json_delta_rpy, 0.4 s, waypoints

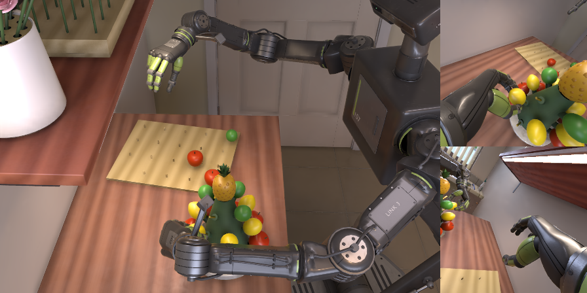R 612 -199 295, 38 43 -82, 53 63 57, 58, tips 15 10 124, 23 83 126, 6 83 126, -10 41 66, -22 39 59. L 583 189 140, -47 -48 -74, -78 61 10, 31, tips 14 -22 124, 24 -69 126, 6 -66 124, -10 -43 56, -22 -42 51. Base. Camera 623 878 1015, -11 -74 -66, -99 17 -2

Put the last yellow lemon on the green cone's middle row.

{"right": {"position": {"x": 0.0, "y": -0.1, "z": -0.1}, "thumb": {"thumb_x": -0.1, "thumb_y": -0.3, "thumb_z": 0.0}, "index": {"index_x": -0.1, "index_y": -0.2, "index_z": 0.0}, "middle": {"middle_x": 0.0, "middle_y": 0.6, "middle_z": -0.1}, "ring": {"ring_x": -0.1, "ring_y": 0.2, "ring_z": -0.9}, "little": {"little_x": 0.4, "little_y": 0.5, "little_z": -0.3}}, "left": {"position": {"x": -11.2, "y": -6.1, "z": -12.1}, "rotation": {"roll": 0.0, "pitch": 0.0, "yaw": 0.1}, "grip": 0.17, "thumb": {"thumb_x": 2.6, "thumb_y": -18.8, "thumb_z": -4.1}, "index": {"index_x": -1.7, "index_y": 12.0, "index_z": -3.0}, "middle": {"middle_x": 0.0, "middle_y": 4.3, "middle_z": -1.3}, "ring": {"ring_x": 0.7, "ring_y": 0.6, "ring_z": 0.1}, "little": {"little_x": 0.7, "little_y": 0.6, "little_z": 0.2}}, "base": {"forward": 0.0, "left": 0.1, "turn_left": 0.0}}
